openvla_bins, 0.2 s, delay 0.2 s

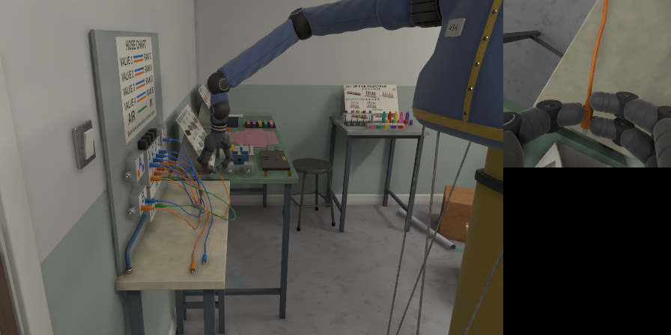R -148 13 1586, -11 89 45, -84 16 -52, 4, tips 0 -14 159, 15 12 160, -15 13 161. Base. Camera 606, 1 -95 -32

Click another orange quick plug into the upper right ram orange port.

119 106 116 128 99 119 0 128 129 127 128 127 127 128 127 127 128 128 128
